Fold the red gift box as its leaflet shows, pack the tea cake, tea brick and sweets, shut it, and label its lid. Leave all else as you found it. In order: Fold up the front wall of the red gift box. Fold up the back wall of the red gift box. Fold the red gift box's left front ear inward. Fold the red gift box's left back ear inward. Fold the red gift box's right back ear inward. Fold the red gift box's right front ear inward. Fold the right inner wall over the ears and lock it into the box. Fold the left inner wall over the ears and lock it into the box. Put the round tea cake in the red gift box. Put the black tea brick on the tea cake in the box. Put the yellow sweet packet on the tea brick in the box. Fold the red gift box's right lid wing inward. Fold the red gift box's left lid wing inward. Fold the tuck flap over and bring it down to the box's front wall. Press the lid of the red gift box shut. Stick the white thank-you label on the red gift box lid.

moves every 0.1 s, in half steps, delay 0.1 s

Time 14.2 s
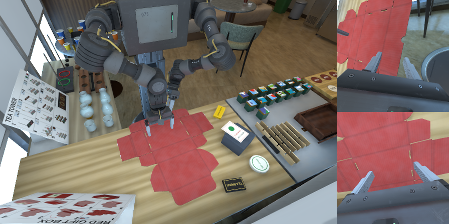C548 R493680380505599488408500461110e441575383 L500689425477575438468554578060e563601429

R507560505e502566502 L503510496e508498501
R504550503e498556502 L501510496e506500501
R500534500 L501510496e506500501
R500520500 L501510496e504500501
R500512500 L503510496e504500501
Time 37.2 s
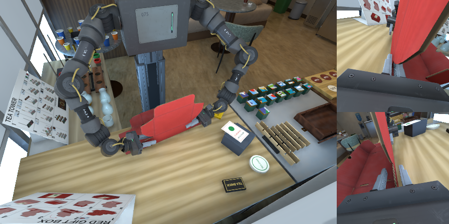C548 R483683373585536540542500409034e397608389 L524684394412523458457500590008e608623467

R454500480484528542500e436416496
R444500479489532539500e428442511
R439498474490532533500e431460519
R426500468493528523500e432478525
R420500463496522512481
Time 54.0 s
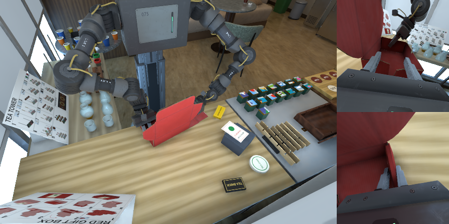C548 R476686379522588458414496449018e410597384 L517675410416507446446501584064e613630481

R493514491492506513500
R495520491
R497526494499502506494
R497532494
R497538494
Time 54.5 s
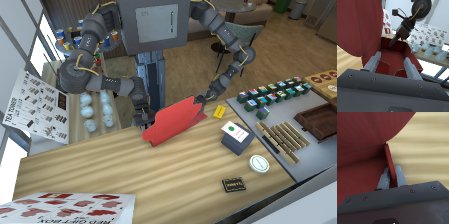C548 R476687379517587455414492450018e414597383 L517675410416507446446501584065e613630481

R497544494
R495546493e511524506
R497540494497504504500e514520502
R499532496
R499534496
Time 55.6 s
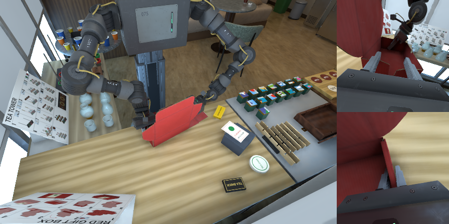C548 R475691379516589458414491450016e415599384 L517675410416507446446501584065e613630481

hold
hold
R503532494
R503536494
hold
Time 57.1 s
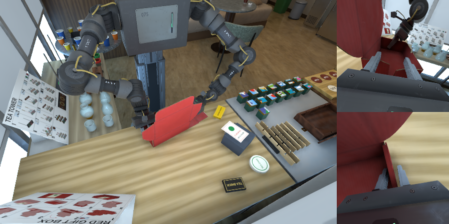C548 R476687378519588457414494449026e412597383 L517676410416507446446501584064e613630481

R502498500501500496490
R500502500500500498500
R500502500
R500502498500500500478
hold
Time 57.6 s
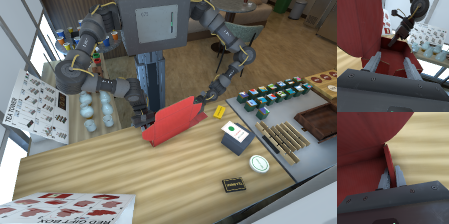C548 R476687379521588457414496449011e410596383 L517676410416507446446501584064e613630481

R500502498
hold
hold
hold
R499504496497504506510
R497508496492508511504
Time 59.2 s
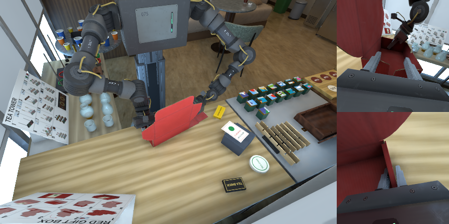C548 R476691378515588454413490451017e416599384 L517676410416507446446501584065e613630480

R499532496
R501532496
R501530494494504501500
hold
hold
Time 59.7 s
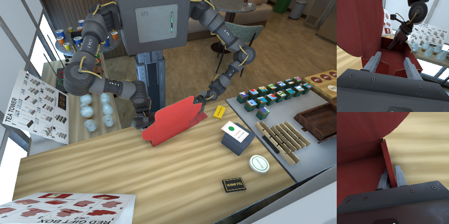C548 R475692379514589456413489451017e416599384 L517676410416507446446501584065e613630481

hold
R501528494
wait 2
R504512497495500495510
R508496499497498490514e482494500
R510484499500494486500e467488502
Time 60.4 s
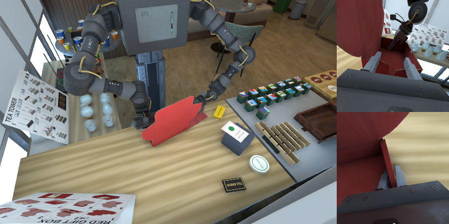C548 R476692379515589458413491451027e415599384 L517676410416507446446501584064e613630481

R508476499500492484500
R504478499502494488500
R502486498501496492500
hold
hold
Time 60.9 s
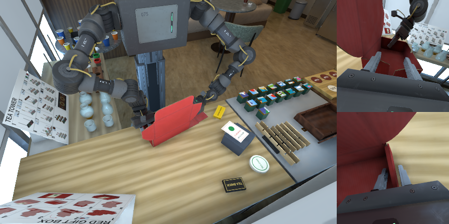C548 R477687379525588460415500447031e407596384 L517676410416507446446501584064e613630481

R502502500
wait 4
R502502498
hold
hold
R500502498
hold
hold
R500502498502500500470 L511492508
L522472515
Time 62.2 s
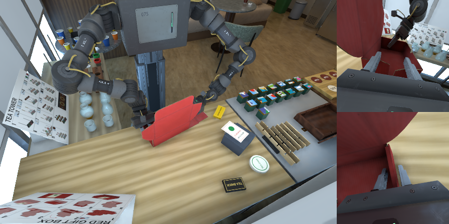C548 R477688379525588460415500447031e407597384 L517676410416507446446501584064e613630481

R500502498 L545460528
R500500500 L563462539504500499460e551450541
L576474538514492498460e554444549
L575484526529484498460
L569496509547472494460
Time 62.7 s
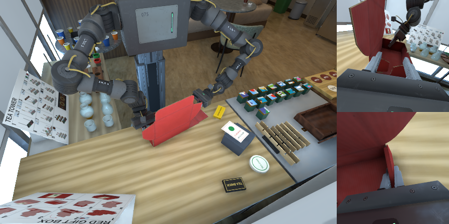C548 R477688378525589461415500447009e407597384 L530668418418513444443495582046e626618491

R498500500500502498500 L561506494564464492462
R496498497501506496500 L558510488572460489500
R494498497503510492500 L560510488574458490500
R495498495505512491500 L558510489574458490500
R493498495506514489500 L557510493576456490500e503416444
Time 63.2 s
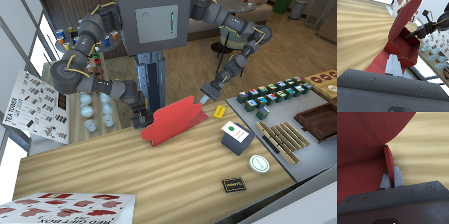C548 R476688378526588461413503451009e404597385 L546670416440552439420463548000e632602493

R493496495506514489500 L557508493576456490500e492410424
R493496495506512489500 L559506496576456488500
R493496495505512491500 L559506498576458488500
R494496497505512491500 L559508500576458488500
R496496499503508492500 L550524503564464486500
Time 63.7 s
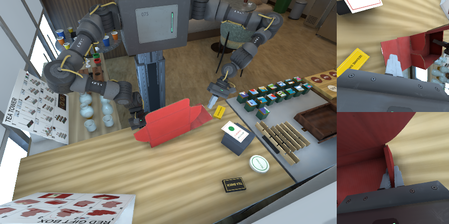C548 R475687377529588461409513461009e399598386 L561671415464587467410458489000e627583474

R498498500 L540544503550472486500
L520564503529484496500
L498572498509494509500
L471558490492500527500e504556515
L454532482483502536500
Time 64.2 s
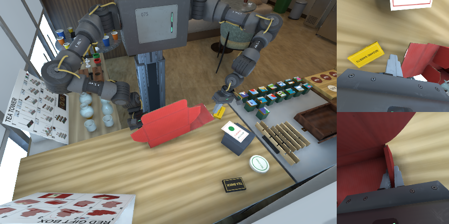C548 R474687376530587462408516463009e397598386 L566684415469594488413467463000e622588466

R502500502500500502500 L453494476476502531500
R500502500497500504500 L457466474473502521500
R502502500497500508500 L461442477470502512500
R508502503497500510500 L456432478471502508500
R509502505496500512500 L450432479471502502500
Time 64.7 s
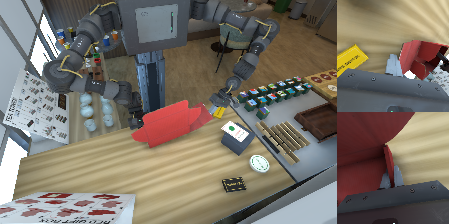C548 R474687376526588460408511463009e403597385 L556679410452582470421444474000e626592473

R505504505494500513500 L447438477472502498500
R502502502494500511500 L439446476474502495500
R500502500497500510500 L435452473475500491500e479490463
R498502498497500508500 L431462473478498487500e469490447
L429472470480496485510e454492433
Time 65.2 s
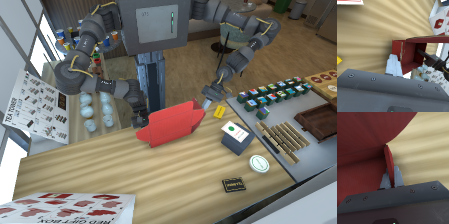C548 R475688377519588457407502463009e411597384 L542665404455576453418443487000e622589467

L431486471482496482500
R500500500 L439496472486494480532
L453510478495492479500
L468520482503490480540
L479532487504492484500
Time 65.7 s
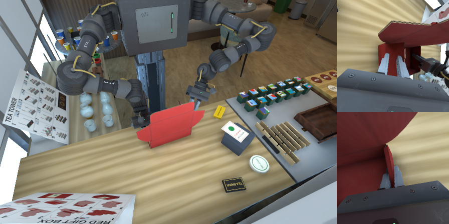C548 R475688377518588457407501463009e411597384 L528664397470577443411456488036e606588448

L485540490506494489522
L489550492505496493500
L489550492503496494500
L492550497506492489500
L494546501509488481491
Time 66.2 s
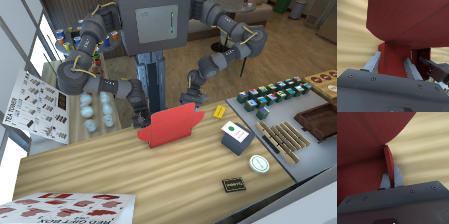C548 R475688377517588457407500463009e412597383 L524674395479581445408464483066e596593441

L496540503512484471500
L499538506512482467481e389492443
L505534509512482469500
L509534511514484474486
L513530510511486477500
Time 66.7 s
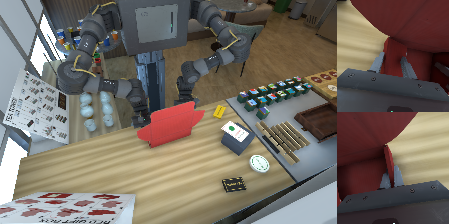C548 R475688377517588457407500463009e412597383 L524683396505587451406488468041e573593430

L511524508509490481500e438504484
L511518506506494489500e459496491
Le482494496
hold
hold
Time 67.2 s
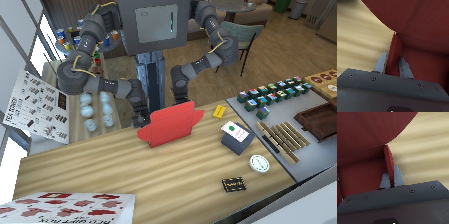C548 R475688377518588457407500463009e412597383 L525687397517588456408499462035e565593428

hold
L510496503503496494481
L517492508504494488478e473484492
L515496506506492487500e459482491
L515504506506492485500e457486490
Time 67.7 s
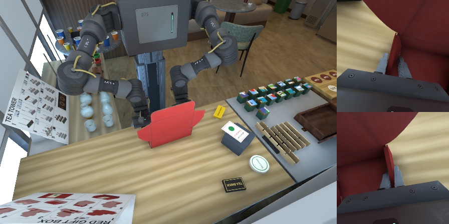C548 R476688377519588457407501463009e412597384 L526686398521588458408503460024e562591427

L514514504e461494493
L512518502e462498495
L512522502505496491500
L510528501
L510536501503496492491
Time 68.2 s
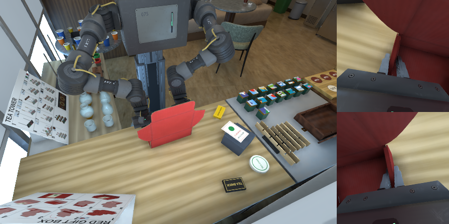C548 R476688377518588457407500463009e412597383 L527687398525588459409507458020e557589426

L510540501
L510542501
L512538502505496495490
L508524499
hold
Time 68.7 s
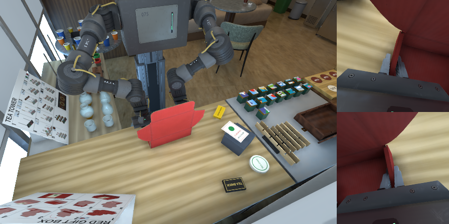C548 R475688377518588457407501463009e412597383 L527691398525588460409507458016e557591426

hold
hold
L506512499501498494507
hold
hold
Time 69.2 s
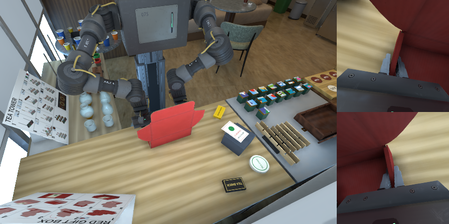C548 R475688377518588457407500463009e412597383 L528691398526588461409508458016e557591426

L504518499
L504524499
L504528499
L506530499
L506530497
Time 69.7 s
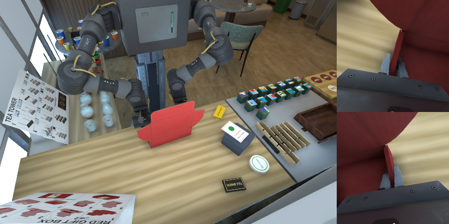C548 R475688377518588457407500463009e412597383 L527692399525589462409508459017e558592427

L506528497
hold
hold
hold
hold
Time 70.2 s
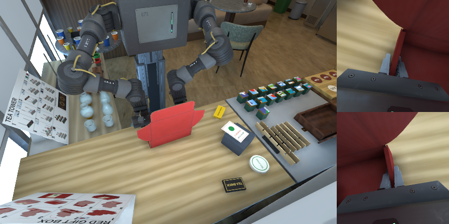C548 R475688377517588456407500463009e412597383 L528692399526590463410509458016e557592427

R501500496500500500523 L505522495493498493516
R501498496 L505520495
R500496498 L505516495
R500486498 L505504495
R500470498 L505484495490498497500
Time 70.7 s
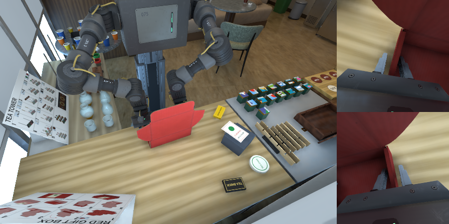C548 R475687377518588456407500463032e412596383 L528692399526589464410510458032e557592426

R498442498e507450493 L501442494490502503500
R492422497e503432492 L499400496489506509500e529410498
R475422493 L511388510494506513500e542384502
R453442486 L531408526500504512500
R431466475 L558444546511500511500
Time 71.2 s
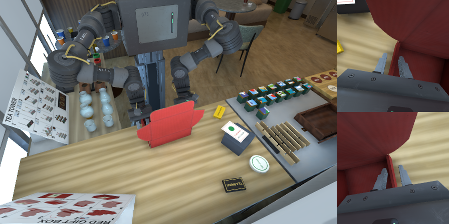C548 R471671375518588456407500463032e407583382 L531672400519589459408501460032e565573427

R414484464 L583472561517498510540
R406494461 L599492572521496511540
R406492463 L602496568521496511540e629482563
R404490463 L596496537519496509540
R410492466 L585496495515494506540
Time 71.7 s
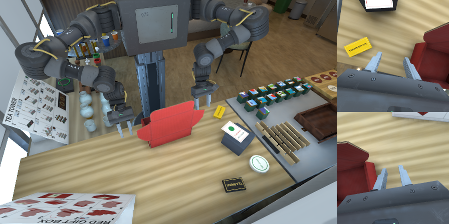C548 R448667366517588456407500463032e379582391 L553668415512596473409499458073e595567440

R439498476 L574498447510492503536
L566500410504490503500
L563502391502490500500
R502500500 L565502388502490500500e485508488
L568498394502488500500e478506483
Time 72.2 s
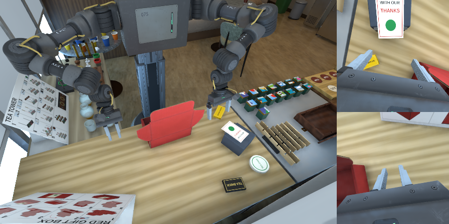C548 R440667363517588456407500463032e370582396 L570668394511597480413500451109e601568444

L573496403500484502500e478508483
L582498416502480502500
L593500423502474502500
L605502437504470503500
R502500500 L606500449504468503500
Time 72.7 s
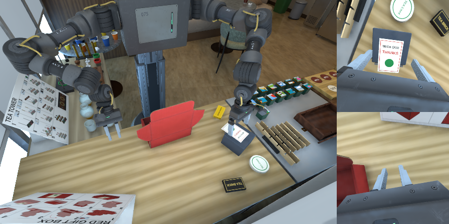C548 R440667363517588456407500463032e370582396 L592668374512598484423499436109e594573439

L570500471502478500500
L530498488
hold
hold
hold
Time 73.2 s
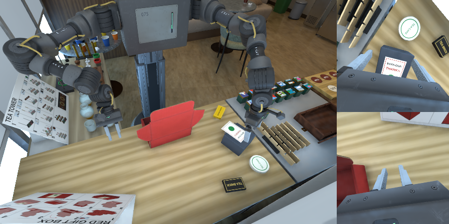C548 R440667363517588456407500463032e370582396 L601668370513598486430500429109e591576437

hold
hold
L500502500
hold
hold
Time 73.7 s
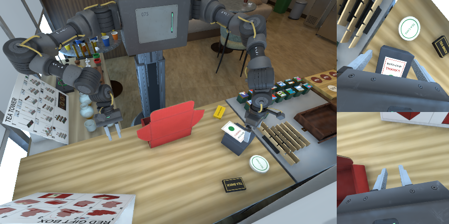C548 R440667363517588456407500463032e370582396 L601668370514598486430500429109e590576437

hold
B501500500
B509500500
B524500500
B539500502
B548500504
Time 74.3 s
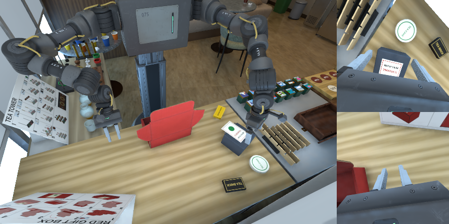C548 R442666356517588456407500464032e372582388 L602667362514598486429500429109e593576428

B550501504
B544501504
B531501502
B515500499
hold
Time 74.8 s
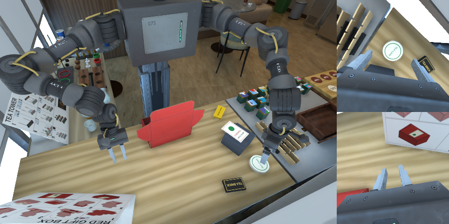C548 R451668335517589457407500463032e380582369 L612669343513598487430500428109e600576411

hold
hold
hold
hold
hold
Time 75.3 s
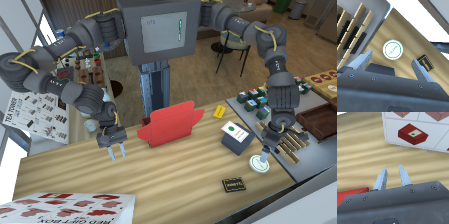C548 R450667337517588456407500463032e380582370 L611668344514598487430500429109e600576411

hold
hold
hold
hold
L500526498
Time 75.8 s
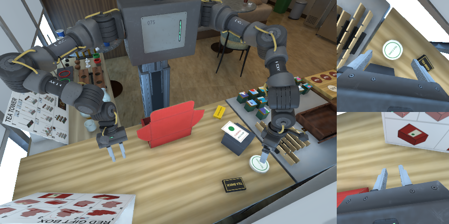C548 R450667337517588456407500463032e380582370 L610668344514598486430500429109e600576411

L500550500
L498564502500502500500
L498562500
L498564500500502500500
L500562500500502500495
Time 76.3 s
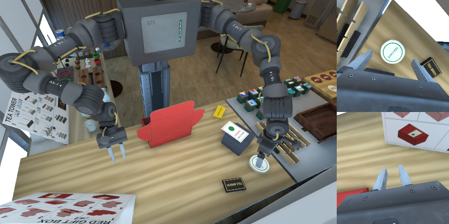C548 R450667337517588456407500463032e380582370 L610682344513598487429500429109e596587409

L500556500
L500546502
L500534502
L500522500500500500495
L500510498
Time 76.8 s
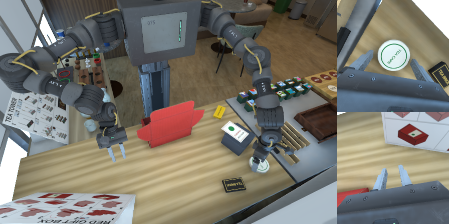C548 R450667337517588456407500463032e380582370 L610693344513598487429500430099e592596409

hold
hold
L500500502500500500495
hold
L500500500500500500495
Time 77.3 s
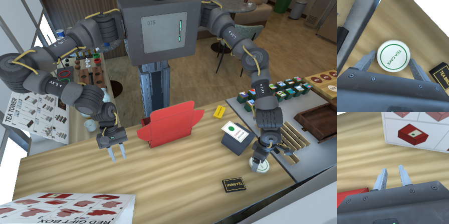C548 R450667337517588456407500463032e380582370 L610693344513598487429500430094e591596409

hold
L500500500500500500495
hold
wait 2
L500500500500500500495
L500490500
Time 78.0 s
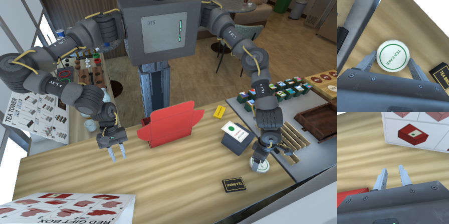C548 R450667337517588456407500463032e380582370 L610693344513598486429500430087e591596409

L500448502
L497400504
L488382515500502500500
L472396531504504501500
L451428552506510503500
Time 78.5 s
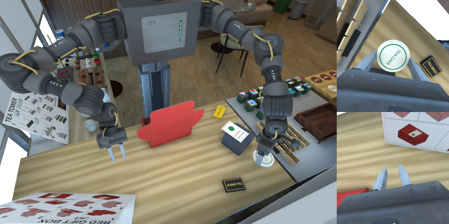C548 R450667337517588456407500463032e380582370 L608674347513598487428500431087e602579412

L432456570508514503500
L416482586507518505500
L409494595509520507500
L405500605511522508500
L407500609511522508500
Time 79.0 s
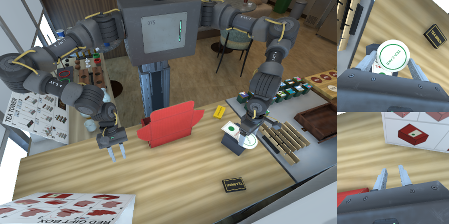C548 R450667337517588456407500463032e380582370 L588668367507599491418501442087e612571419

L413500610511520508500
L416502614513518508500
L423502621515516508500
L427502622513516508500
L426502617513516506500
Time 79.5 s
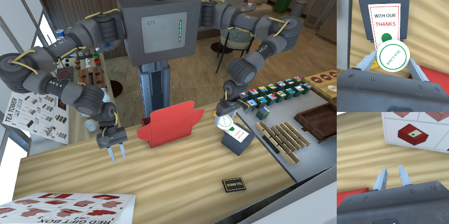C548 R450667337517588456407500463032e380582370 L568668395501600500410501456087e615572422

L419502606511514506500e475510478
L403502578508510503500e444506454
L387502550502506502500e413502438
L370500519496504499500e375484423
L369502499490502497500e354480426
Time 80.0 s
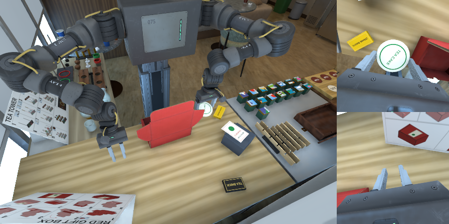C548 R450667337517588456407500463032e380582370 L544668412499600503407500463087e599573410

L368498478487500494500
L371502467483500494500
L373502451481500493500
L380508444481500493500
L396524446483500494500
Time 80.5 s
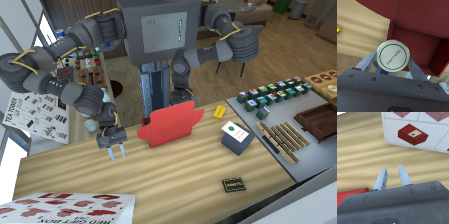C548 R450667337517588456407500463032e380582370 L512669403505599489407501463087e560572399

L419544455485500494500
L451578471
L480598485
L499596496
L504572499
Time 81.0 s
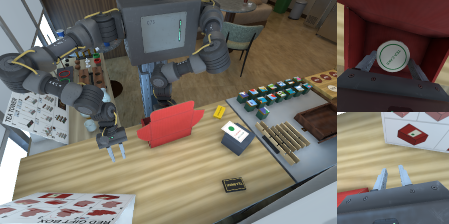C548 R450667337517588456407500463032e380582370 L500687396508598483407501463087e545587399

L504540501
hold
hold
hold
hold
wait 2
